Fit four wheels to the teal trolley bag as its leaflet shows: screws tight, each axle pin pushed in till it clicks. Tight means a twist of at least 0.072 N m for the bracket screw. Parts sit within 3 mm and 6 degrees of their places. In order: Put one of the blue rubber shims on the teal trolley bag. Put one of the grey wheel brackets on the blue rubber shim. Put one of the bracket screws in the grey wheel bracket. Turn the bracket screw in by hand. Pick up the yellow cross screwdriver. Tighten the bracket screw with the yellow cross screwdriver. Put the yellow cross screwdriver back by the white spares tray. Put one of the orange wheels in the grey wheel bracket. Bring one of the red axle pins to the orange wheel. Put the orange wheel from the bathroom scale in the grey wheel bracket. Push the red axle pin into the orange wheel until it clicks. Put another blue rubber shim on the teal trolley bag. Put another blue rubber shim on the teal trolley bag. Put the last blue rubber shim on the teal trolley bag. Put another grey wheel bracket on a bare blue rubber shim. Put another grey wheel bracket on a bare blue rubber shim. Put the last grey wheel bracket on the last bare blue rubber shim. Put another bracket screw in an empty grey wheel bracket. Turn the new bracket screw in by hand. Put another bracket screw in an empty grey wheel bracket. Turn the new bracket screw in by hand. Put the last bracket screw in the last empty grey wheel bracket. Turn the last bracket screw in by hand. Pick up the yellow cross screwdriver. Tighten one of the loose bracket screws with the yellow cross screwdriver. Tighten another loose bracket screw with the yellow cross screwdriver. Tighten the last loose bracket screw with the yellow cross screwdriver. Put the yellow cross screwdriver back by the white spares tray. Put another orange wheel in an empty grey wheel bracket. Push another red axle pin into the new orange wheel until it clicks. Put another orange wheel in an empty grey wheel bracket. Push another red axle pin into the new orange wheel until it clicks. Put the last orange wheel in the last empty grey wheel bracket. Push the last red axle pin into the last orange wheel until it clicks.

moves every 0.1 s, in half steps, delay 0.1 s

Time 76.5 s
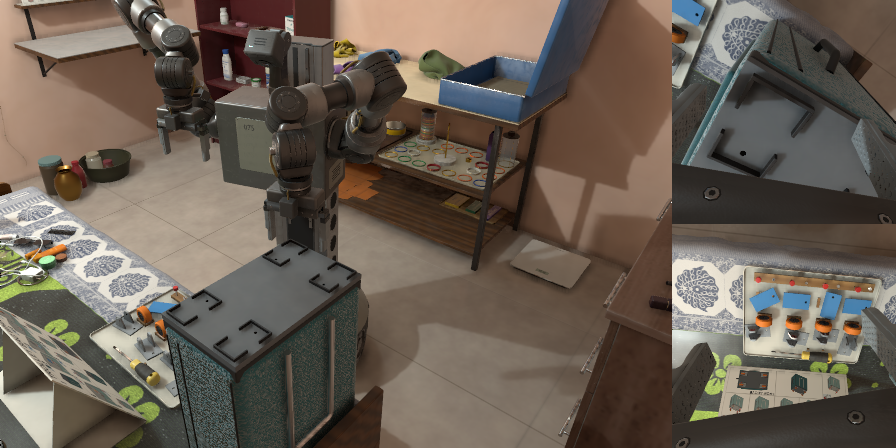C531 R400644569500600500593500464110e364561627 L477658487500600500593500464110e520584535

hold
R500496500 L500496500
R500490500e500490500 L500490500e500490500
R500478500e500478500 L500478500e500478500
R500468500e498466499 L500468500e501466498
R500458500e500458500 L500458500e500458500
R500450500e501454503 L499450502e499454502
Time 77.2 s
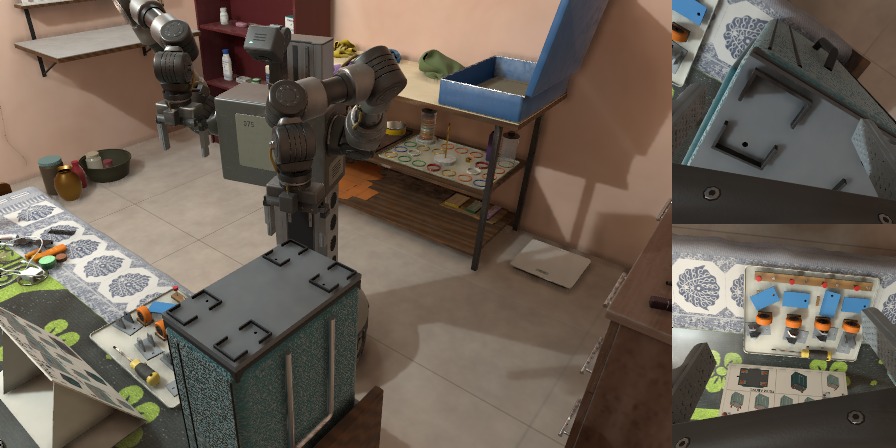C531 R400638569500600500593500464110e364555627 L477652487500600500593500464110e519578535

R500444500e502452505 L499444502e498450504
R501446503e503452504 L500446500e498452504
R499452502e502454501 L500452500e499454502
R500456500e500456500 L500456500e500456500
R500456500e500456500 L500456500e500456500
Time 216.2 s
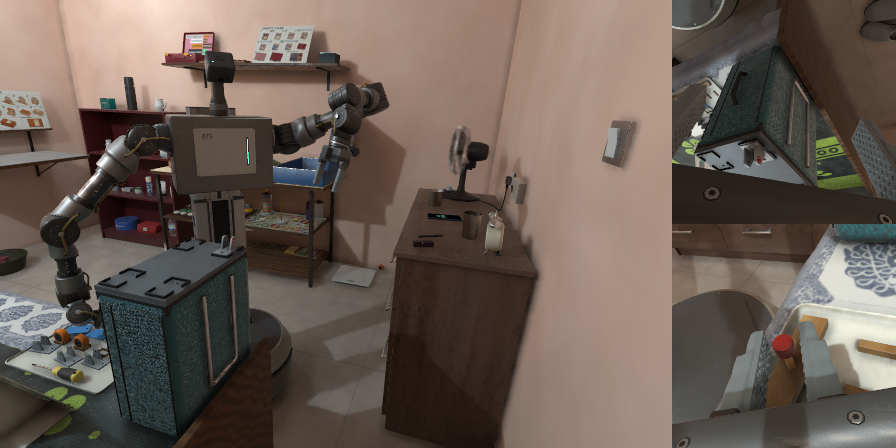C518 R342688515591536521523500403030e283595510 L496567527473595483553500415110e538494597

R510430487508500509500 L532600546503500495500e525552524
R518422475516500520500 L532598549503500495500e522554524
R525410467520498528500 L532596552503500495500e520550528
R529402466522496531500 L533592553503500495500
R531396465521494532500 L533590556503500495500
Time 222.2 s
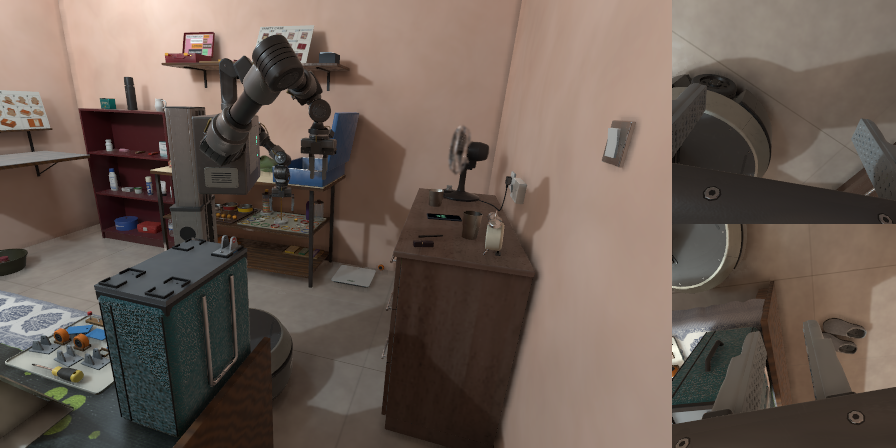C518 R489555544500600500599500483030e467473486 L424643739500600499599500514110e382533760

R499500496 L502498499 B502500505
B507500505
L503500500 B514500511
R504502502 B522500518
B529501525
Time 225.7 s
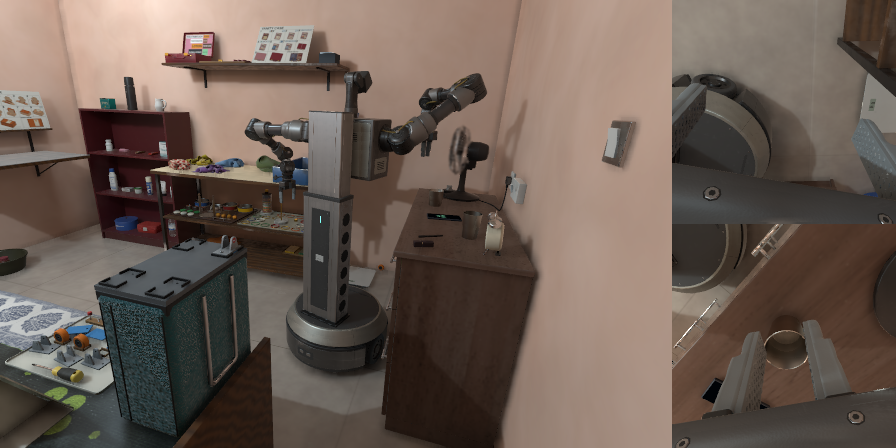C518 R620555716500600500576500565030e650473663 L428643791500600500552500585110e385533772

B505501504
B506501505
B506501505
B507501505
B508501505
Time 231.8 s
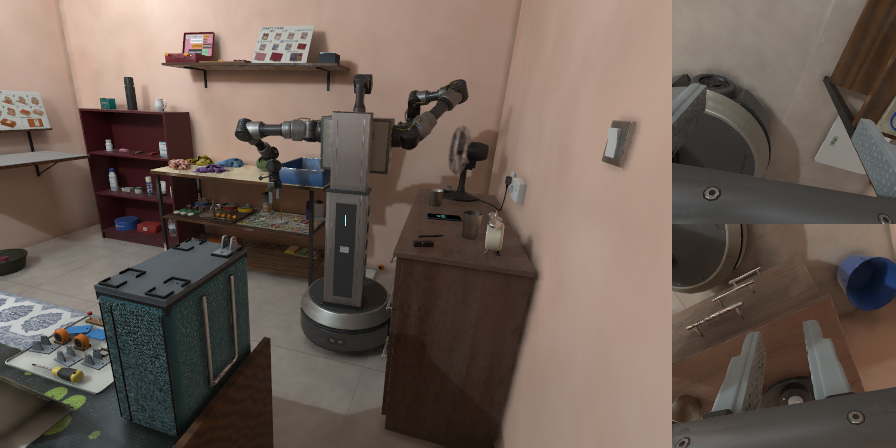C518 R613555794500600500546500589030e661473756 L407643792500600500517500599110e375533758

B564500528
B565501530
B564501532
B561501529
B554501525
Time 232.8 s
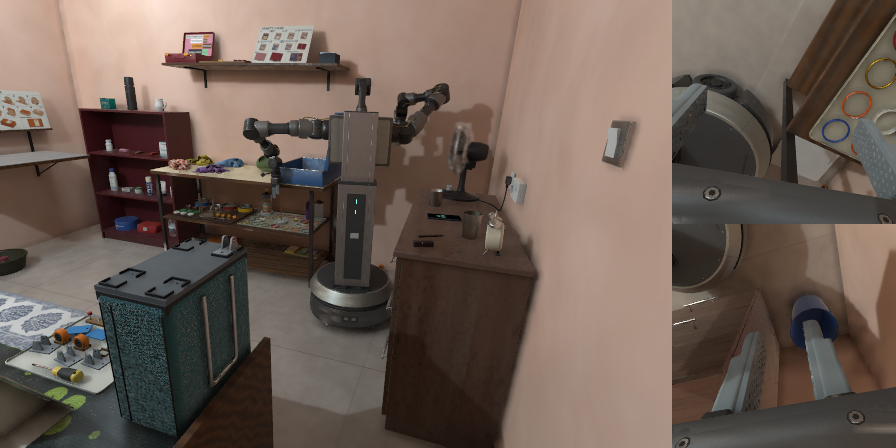C518 R607556856500600500532500595030e660473825 L404643821500600500502500600110e377533783

B500500526
R499498498 L499500496 B500500543
B500500555
R494500502 B499500557
R497500500 B500500550
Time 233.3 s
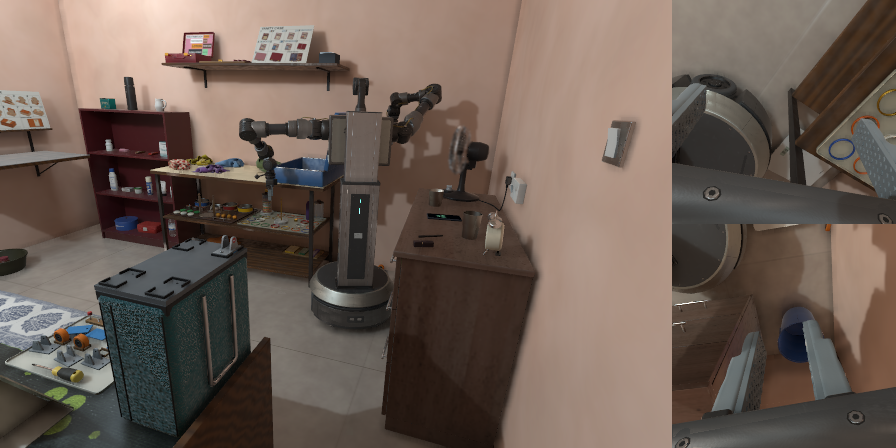C518 R589556866500600500515500599030e649473843 L396643797501600500484500599110e376533758

B500500536
B500500517
B500500504
R504500499 L503500503 B500500500
B500500503
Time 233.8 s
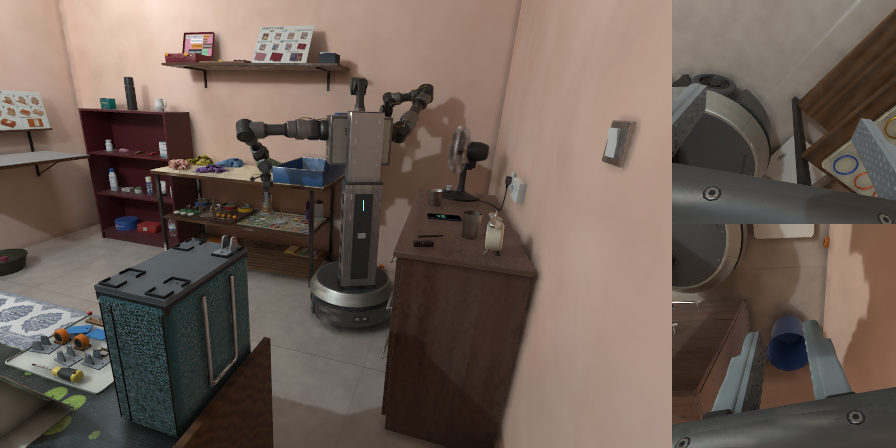C518 R585556869500600500510500600030e643473851 L395643790500600500479500598110e377533747

L500500500 B500500505
B500500507
B500500508
B500500509
B500500510
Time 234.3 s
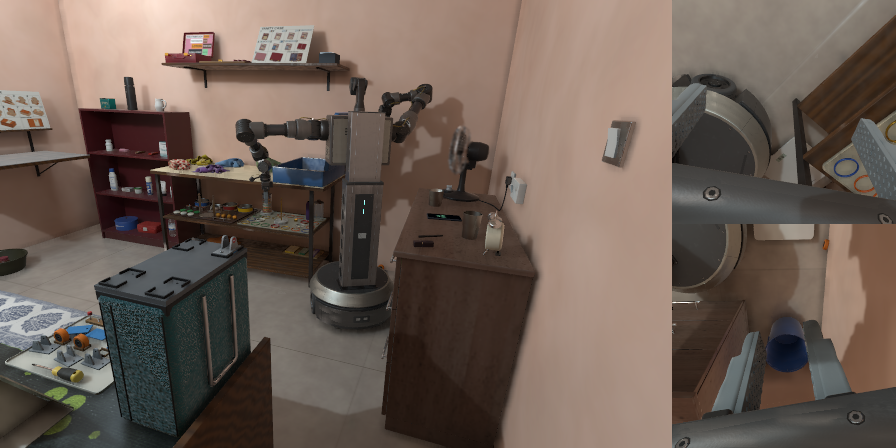C518 R582556870500600500508500600030e641473853 L394643787501600500477500597110e377533743

B500500511
R500500500 B500500513
B500500514
B500500515
B500500515
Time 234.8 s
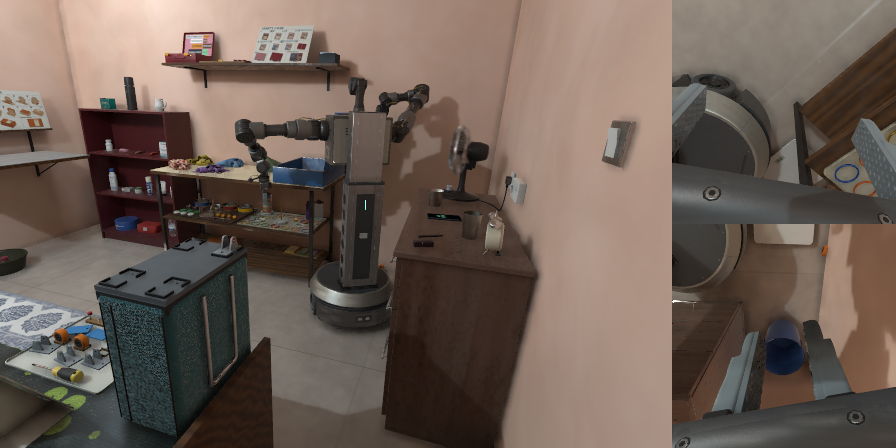C518 R577556872500600500503500600030e637473858 L393643780501600500472500596110e378533736

B500500516
B500500517
B500500518
B500500518
B501500518
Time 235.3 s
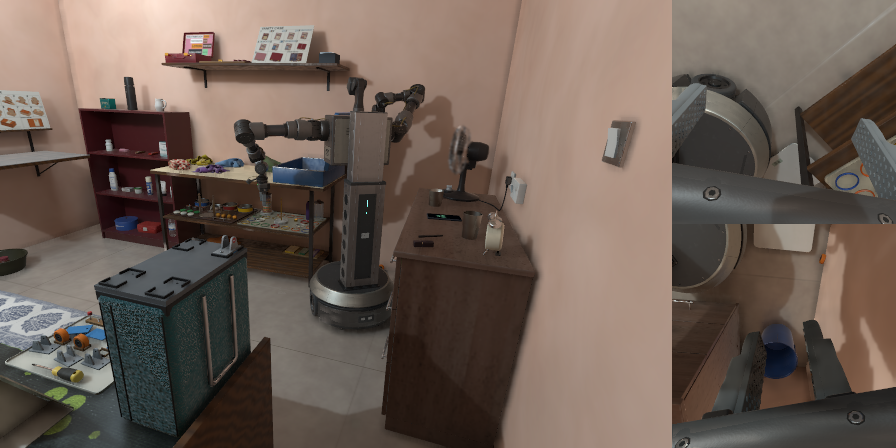C518 R569556874500600500496500600030e631473865 L392643770501600500466500594110e380533726

B501500518
B500500518
B500500518
B500500518
B500500518
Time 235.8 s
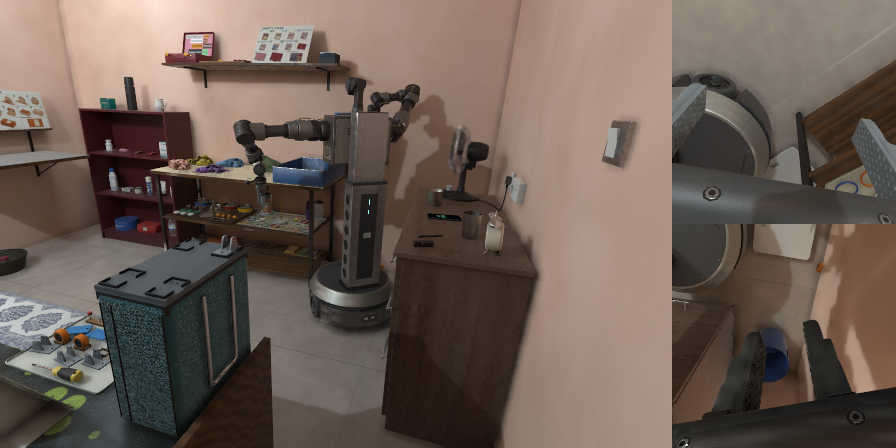C518 R562556876500600500490500599030e624473871 L392643762501600500460500592110e383533716

B500500517
B500500517
B500500516
B500500515
B500500514
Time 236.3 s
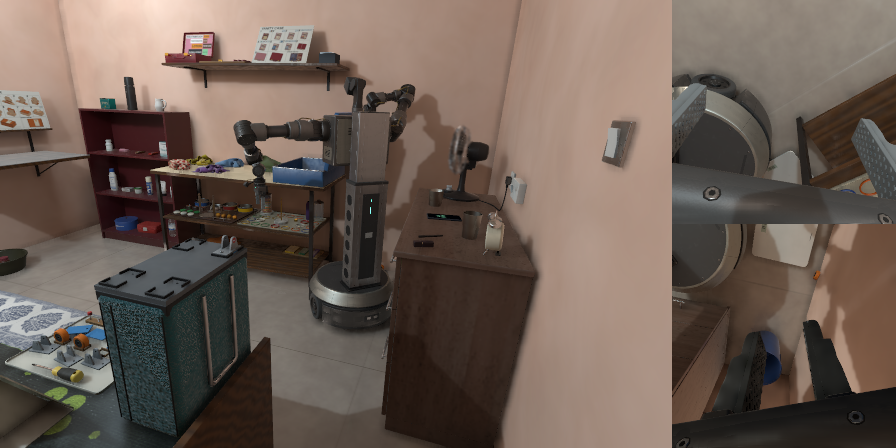C518 R555556878500600500484500599030e617473876 L392643753501600500455500589110e386533706

B500500514
B500500513
B500500511
B500500510
B500500508
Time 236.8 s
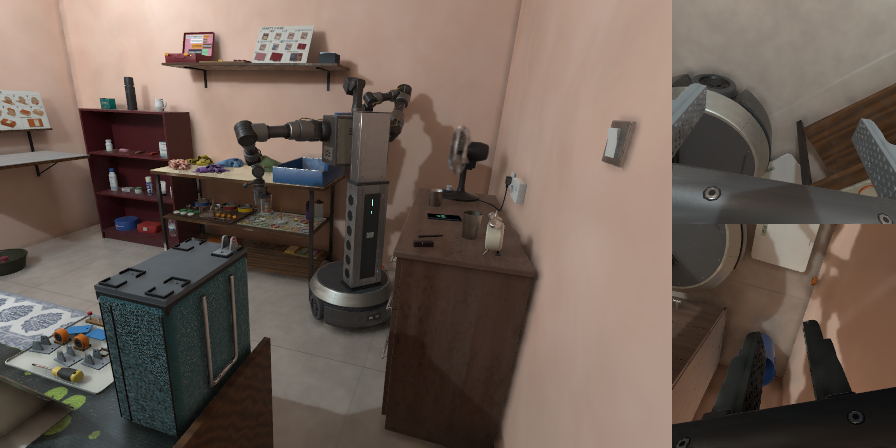C518 R550556878500600500479500598030e612473879 L393643747501600500451500587110e389533700

B500500507
B500500506
B500500505
hold
hold
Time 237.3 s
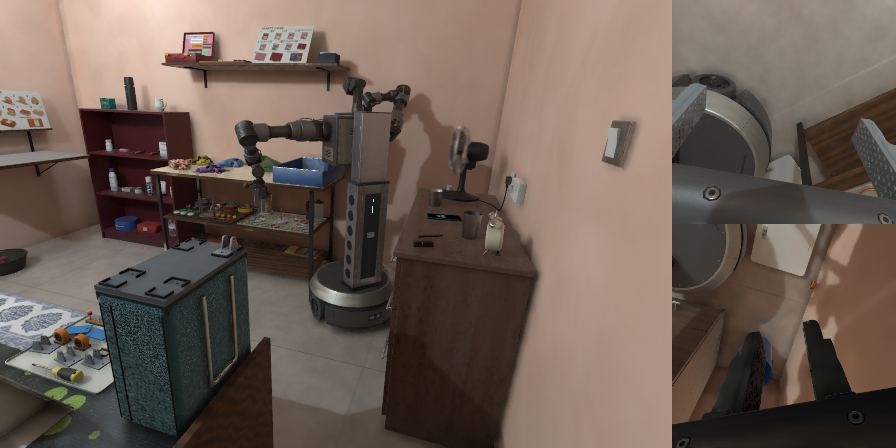C518 R549556879499600500478500598030e611474881 L393643744500600500449500586110e390533697

hold
R497500500500500500500
hold
hold
hold
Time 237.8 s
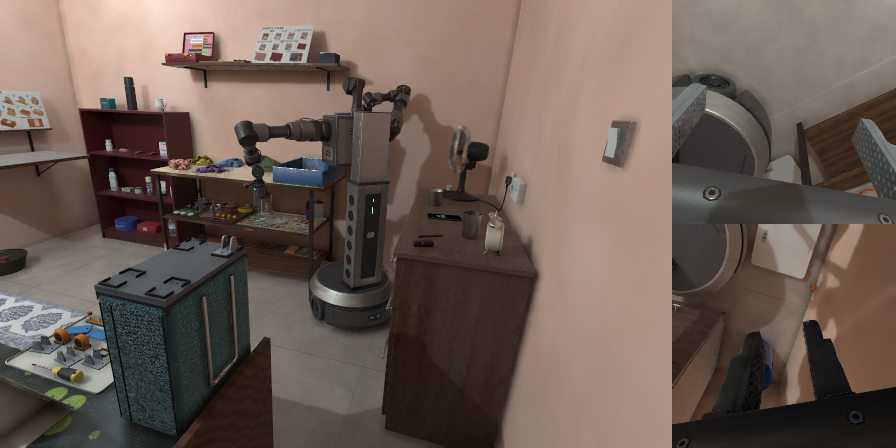C518 R549556879498600500478500598030e612474881 L393643744500600500449500586110e390533697

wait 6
R500500500500500500500
hold
hold
hold
hold
B500500498
B500500488
B500500472
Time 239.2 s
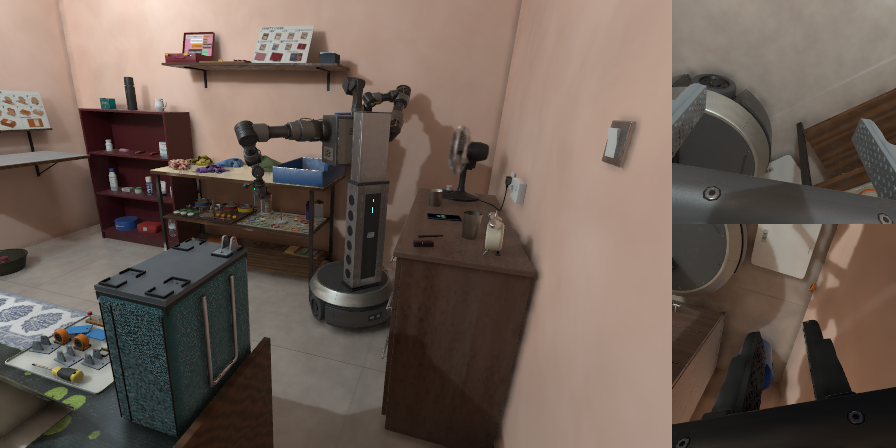C518 R549556879498600500478500598030e613474880 L393643744501600500449500586110e389533699

R503500500 B500500456
L501498504 B500500443
B500500434
R503500500 B500500429
B500500428
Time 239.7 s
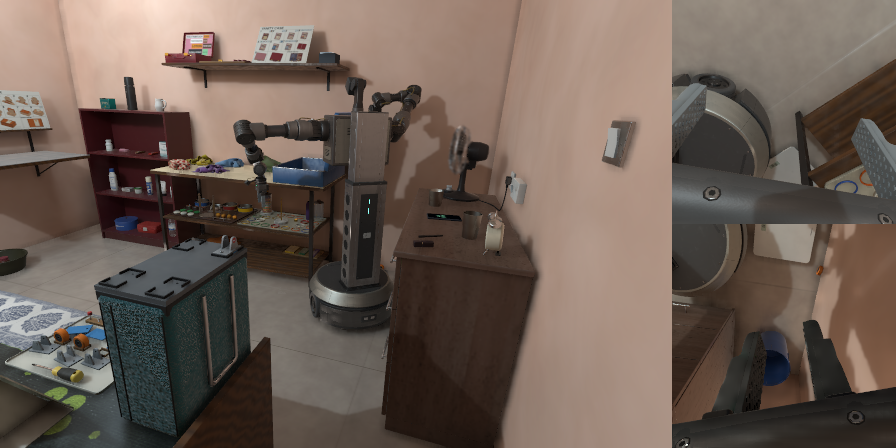C518 R571556874498600500497500600030e636474861 L392643772501600500467500594110e379533731

L500500500 B500500432
B500500440
B500500451
B500500466
R497500500 L499500498 B500500481
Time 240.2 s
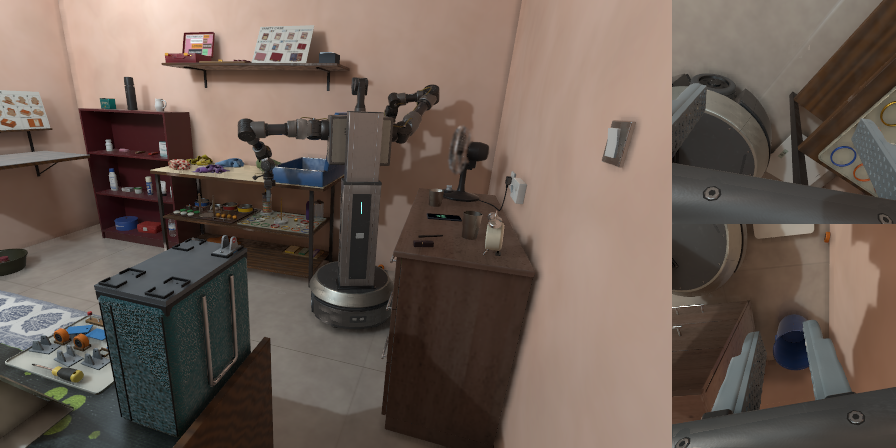C518 R595556863498600501520500598030e654474839 L398643805500600500489500599110e376533763

L499500496
R496500501
hold
hold
hold
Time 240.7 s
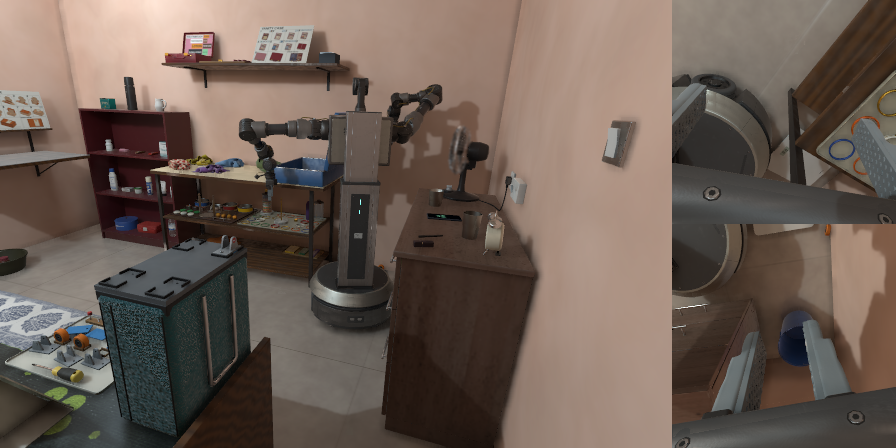C518 R596556863498600501521500598030e654474838 L398643806501600500490500599110e376533764

R511526504500516500528
R521554506500530500500
R529572507498540501500
R531572506498540501500
R529572504500540500500
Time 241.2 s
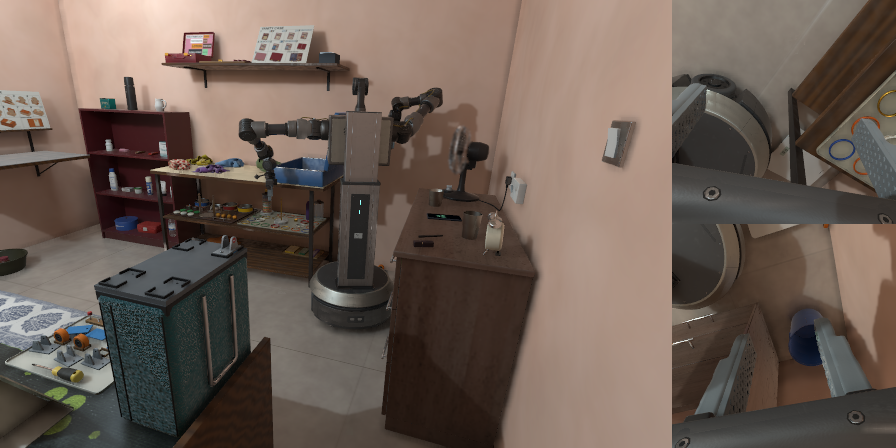C518 R601569864498600501544501590058e658483842 L398643805501600500490500599110e376533764

R528572503500538500500e517544515
R530574502500538500500e517544512
R530576499500540500500
R532578498500540500500
R532578498500538500500
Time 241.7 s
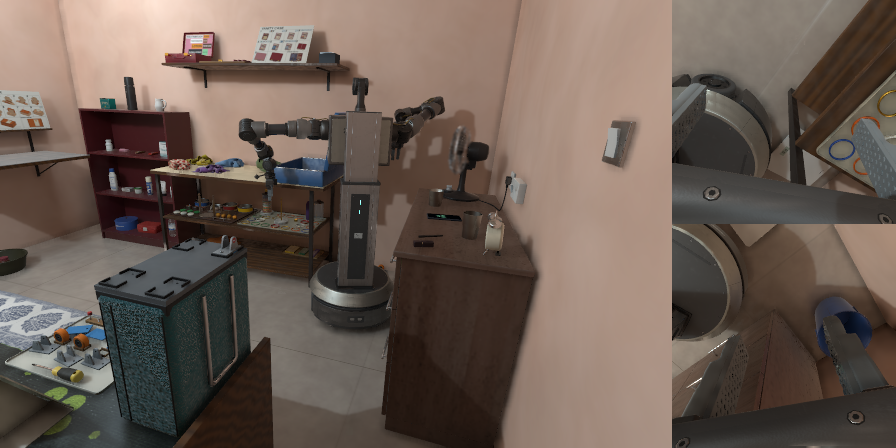C518 R608587864498600501572501570058e663495846 L398643805501600500490500599110e376533764

R532578498500538500500
R530576496500538500500
R530576496503538497500
R530574496506536492500e506558513
R530572496510534490500e498556517
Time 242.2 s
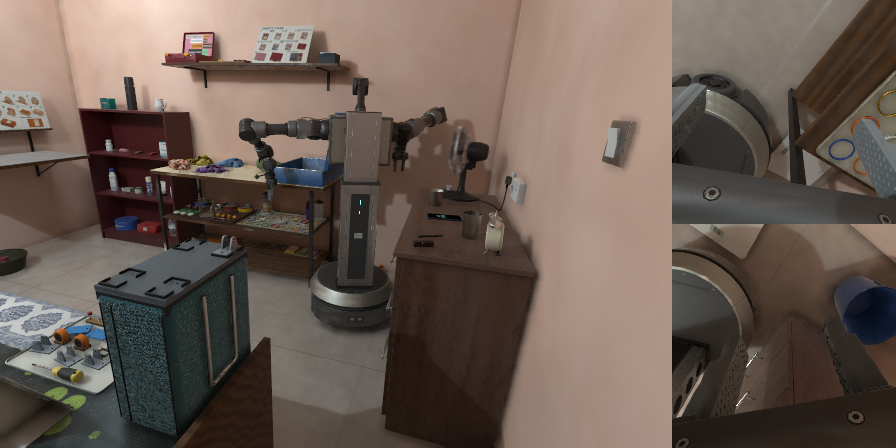C518 R615605864499600502589500545058e667510848 L398643805501600500490500599110e376533764

R530570496511534488500e492554519
R530570496513536487500
R530572496513536487500
R530572496514534489500
R530572496515534490500
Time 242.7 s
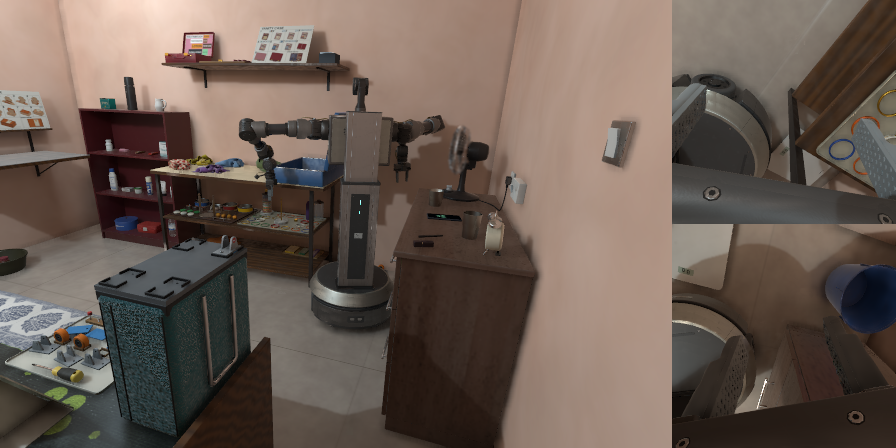C518 R623624863512599510598487515058e665524853 L398643805501600500490500599110e376533764

R530572496515534490500e494572508
R529572494518534490500
R529572494518534490500
R529570497519532492500
R527572496519532492500e492574496
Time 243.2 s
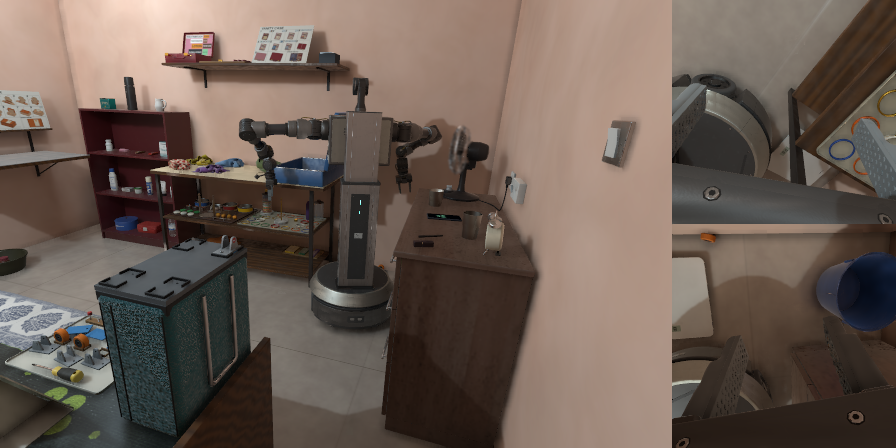C518 R630642862524595518596479483058e662541855 L398643805500600500490500599110e376533764

R527572496521534494500e492576491
R527570496521532494500
R526570497522532495500e489572486
R523568497522532495500e495574478
R524568498522530495500
